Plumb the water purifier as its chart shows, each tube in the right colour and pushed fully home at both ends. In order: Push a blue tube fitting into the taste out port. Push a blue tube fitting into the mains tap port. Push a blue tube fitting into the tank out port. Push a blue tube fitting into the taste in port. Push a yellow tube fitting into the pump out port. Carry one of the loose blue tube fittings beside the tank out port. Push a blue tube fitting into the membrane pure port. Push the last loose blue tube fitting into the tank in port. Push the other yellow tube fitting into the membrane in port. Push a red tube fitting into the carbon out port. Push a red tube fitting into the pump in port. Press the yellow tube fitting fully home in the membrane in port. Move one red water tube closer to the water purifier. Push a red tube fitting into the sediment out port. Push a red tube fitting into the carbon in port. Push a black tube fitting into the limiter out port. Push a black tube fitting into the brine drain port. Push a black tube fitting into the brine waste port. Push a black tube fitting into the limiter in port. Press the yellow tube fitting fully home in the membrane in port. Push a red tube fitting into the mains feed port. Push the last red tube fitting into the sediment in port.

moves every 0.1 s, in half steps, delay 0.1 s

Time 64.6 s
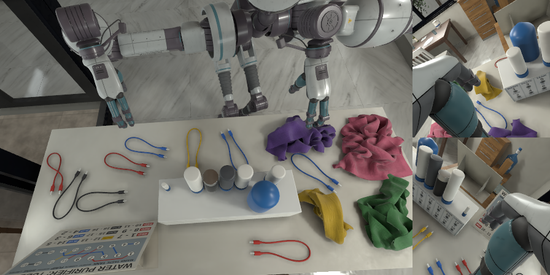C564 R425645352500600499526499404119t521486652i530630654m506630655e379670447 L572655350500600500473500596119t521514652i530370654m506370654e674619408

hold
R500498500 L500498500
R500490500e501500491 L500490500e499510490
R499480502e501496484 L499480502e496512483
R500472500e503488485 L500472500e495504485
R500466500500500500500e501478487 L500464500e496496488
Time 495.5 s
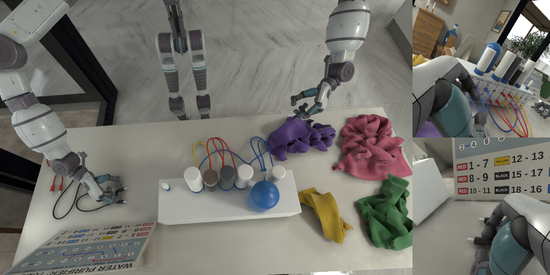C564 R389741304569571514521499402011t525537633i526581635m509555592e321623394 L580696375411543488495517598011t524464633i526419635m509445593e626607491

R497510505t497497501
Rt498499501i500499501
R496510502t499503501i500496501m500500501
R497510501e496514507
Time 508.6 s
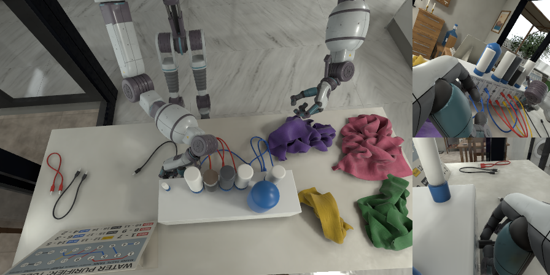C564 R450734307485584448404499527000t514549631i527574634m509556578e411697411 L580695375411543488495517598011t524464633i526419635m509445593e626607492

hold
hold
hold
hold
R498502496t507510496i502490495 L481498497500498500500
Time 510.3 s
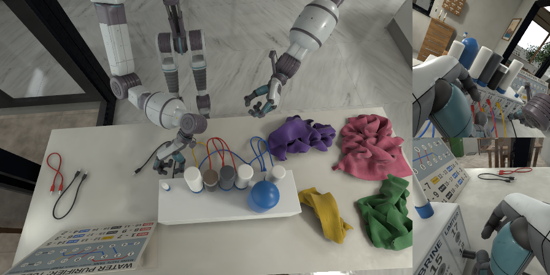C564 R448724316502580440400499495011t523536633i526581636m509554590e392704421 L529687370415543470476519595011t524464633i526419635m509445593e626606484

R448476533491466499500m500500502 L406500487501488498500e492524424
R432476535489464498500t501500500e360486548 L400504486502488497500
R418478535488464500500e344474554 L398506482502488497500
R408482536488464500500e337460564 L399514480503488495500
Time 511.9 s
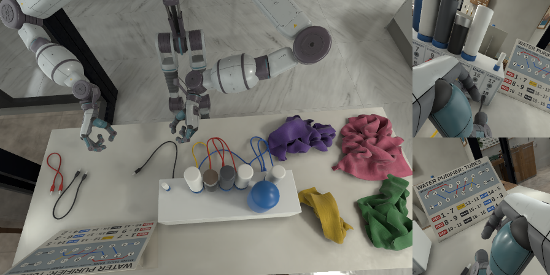C564 R383706344566559453449489415011t524536633i526581635m509554593e290645473 L454707350433557453448510585011t524464633i526419635m509445593e583637400

R451490516496482495500 L459526483505494496500e459546490
R455492514496484495500 L463524483507496497500e477584525
R453490515495484497500 L463522483504494498500e483612553
R449490517496480495500 L461526482504494498500e473626564
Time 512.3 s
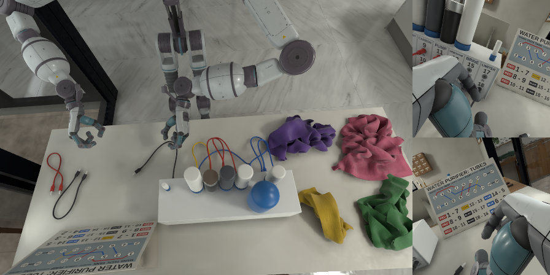C564 R371703349574555462463488408011t524536633i526581635m509554593e286634483 L444713346437562453444507583011t524464633i526419635m509445593e572655401

R442488520496478495500 L456528479504494498500e457620563
R437490521494478494500e518536561 L453534477506492499500e444610554
R427484522494474491500e518534550 L443538470506490499500e422604547
R416484527495468490500 L431550467507490497500e401600539
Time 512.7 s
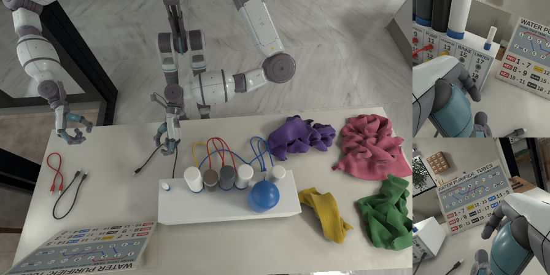C564 R358700354582551474479486403011t524536633i526581635m509554593e290641496 L433721341441566453440504580011t524464633i526419635m509445593e560678412

R412484529495466490500 L426550467508490495500e393584529
R419484526495468490500 L431544470507490497500e400562519
R435486523497474491500 L444534476506492499500e419540512
R453490515499480494500 L460526481504494498500e438526508
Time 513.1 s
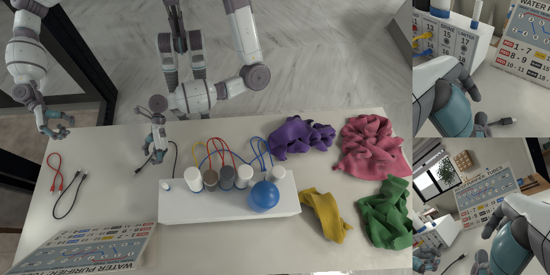C564 R342697361589545492499483401011t524536633i526581635m509554593e291645498 L419730335445570454436500577011t524464633i526419635m509445593e540692417

R474494507499488497500 L479514489501496498500
L493506496
hold
hold
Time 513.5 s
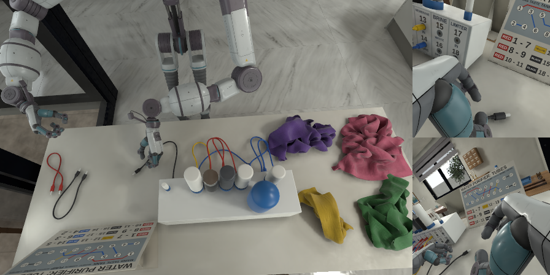C564 R338696362590544496504483402011t524536633i526581635m509554593e291644496 L416732333447571454434500575011t524464633i526419635m509445593e535694417

R500500500
hold
L493502496
L484510485
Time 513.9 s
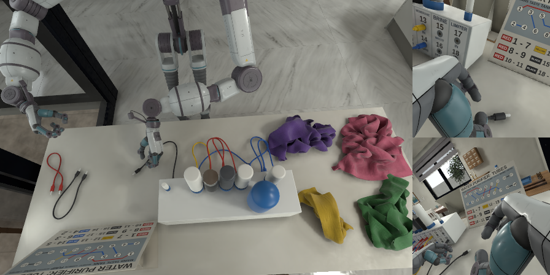C564 R338696362590544496504483402011t524536633i526581635m509554593e291644496 L416732333447571453434500575011t524464633i526419635m509445593e535694417

L471516474502502501500e467512503
L466524468502504501500e453524517
L466528471500504500500e454522516
L476530478e466510504
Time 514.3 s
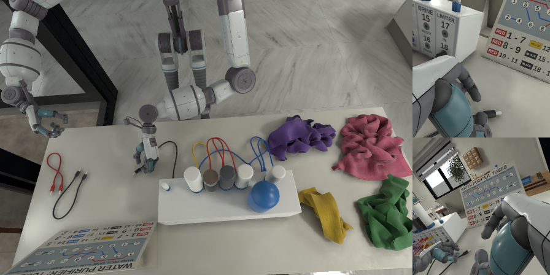C564 R338696362590544496504483402011t524536633i526581635m509554593e291644496 L409737327446571455436499577011t524464633i526419635m509445593e526697418

L484528488
L493522496
L498516499
L502514501
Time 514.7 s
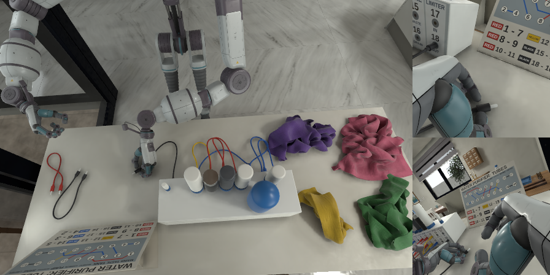C564 R338696362590544496504483402011t524536633i526581635m509554593e291644496 L407742325445571455436500577011t524464633i526419635m509445593e523698419

L502512501
hold
L500512500
Lt499501501
hold
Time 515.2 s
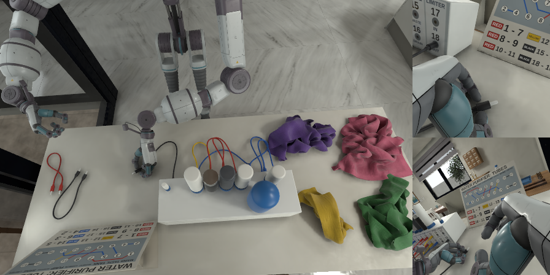C564 R338696363590544496504483402011t524536633i526581635m509554593e291644496 L407742325446571455437500577011t525463633i526419635m509445593e523698419

Lt499500501i500502501
L502508501t499497500i501504500
L502506501i501505500
L502504501t499497500i501505500
Lt499497500i500505500
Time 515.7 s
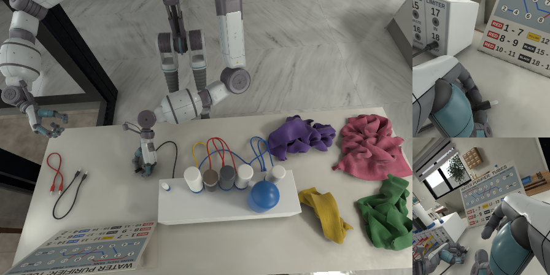C564 R338696362590544496504483402011t524536633i526581635m509554593e291644496 L407742326446571455437500577006t525461633i527424635m509445593e523698419

Li500505500
Lt499497500i500505500
Lt499499499i500502499
Lt500490496i502510495m500500497
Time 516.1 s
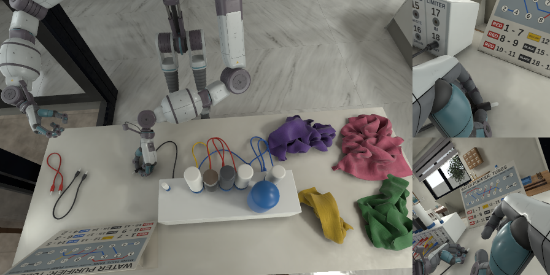C564 R338696362590544496504483402011t524536633i526581635m509554593e291644496 L407742326446571455436500577003t525460633i527428636m509445593e523698419

Lt501481491i503517490m500501496
Lt502478489i504520488
Lt502478489i502520488m500500496
L500504500m500500496
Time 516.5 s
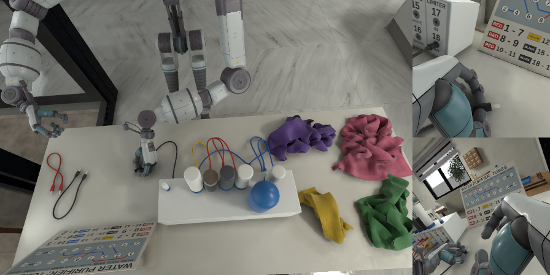C564 R338696362590544496504483402011t524536633i526581635m509554593e291644496 L407742326445571455436500577000t525458633i530430635m509446590e523698419

Lt503478488m500500496
Lm500500496
L499498497
L494484494m500500496
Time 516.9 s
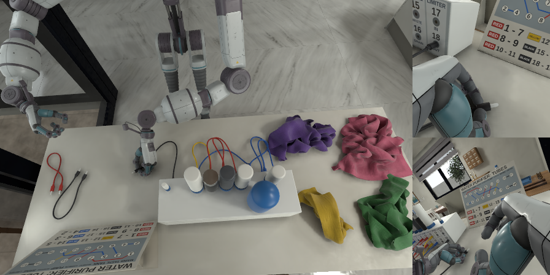C564 R338696362590544496504483402011t524536633i526581635m509554593e291644496 L407742326445571455436500577000t524458633i527430635m509445584e523698419

L494468491502496501500t503478489m500500496
L503458492504486500500t502482491i503516490
L517462496507478500500t502486494i503513493m500500497
L531468501509470501500t502488494i502512493m500499497e468518520
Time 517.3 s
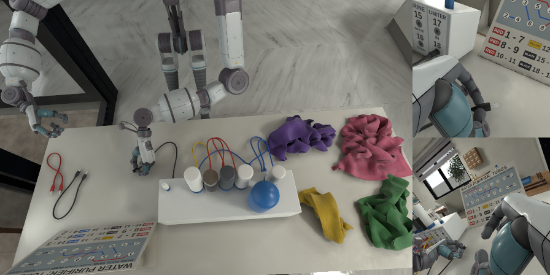C564 R338696362590544496504483402011t524536633i526581635m509554593e291644496 L408734324449572452430497571000t524458633i530430636m509445580e520698418

L538476503511466502500t502485493i500514492e461526534
L543484506511464502500t503483491i501516490e460526536
L543482506511464502500t503481490i503518489m500500501e455524537
L543484506511462502500t504479489i504520488e447528542
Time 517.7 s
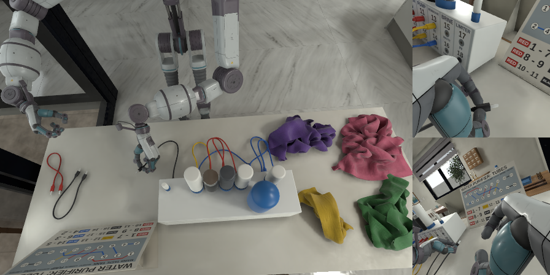C564 R338695362590544496504483402011t524536633i526581635m509554593e291644496 L416730324458574447416491554000t524458633i527430635m509444577e515702424

L543484506509462504500t504478488i505521487e440526545
L546484506509464504500e440524545
L553482506509464504500e449516539
L561486508509462504500
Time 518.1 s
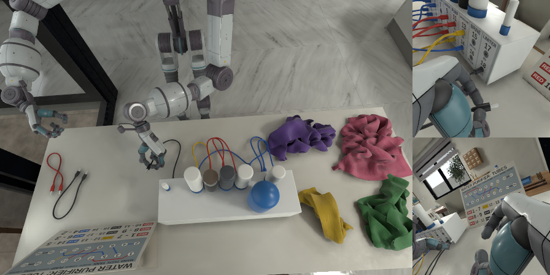C564 R338696362590544496504483402011t524536633i526581635m509554593e291644496 L426726325470577444406485530000t524457633i527430636m509444579e504708433

L571486508508464505500
L586488507507468504500e495512526
L596494509505472503500e502516537
L601502510503480502500e509518546
